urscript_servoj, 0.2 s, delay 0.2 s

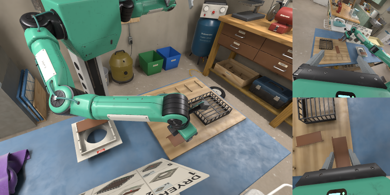R joints 69 15 -54 57 -109 84 -41, 786 -82 934, 12 37 -92, 96 -29 0, 48. L joints 62 84 -21 132 107 -62 -155, 454 283 1275, 63 -59 -51, -58 -79 21, 110. Torso joints 629. Camera 878 -409 1430, -48 52 -71, 73 68 1
servoj([1.2069, 0.2627, -0.9420, 0.9953, -1.9067, 1.4745, -0.7103]) # right
rq_move(144) # right
servoj([1.0787, 1.4629, -0.3674, 2.3048, 1.8680, -1.0908, -2.7123]) # left
rq_move(0) # left
set_torso([0.629])

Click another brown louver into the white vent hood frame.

servoj([1.1932, 0.2978, -0.9406, 1.0832, -1.9349, 1.4723, -0.5735]) # right
rq_move(167) # right
servoj([1.0791, 1.4629, -0.3671, 2.3056, 1.8678, -1.0911, -2.7113]) # left
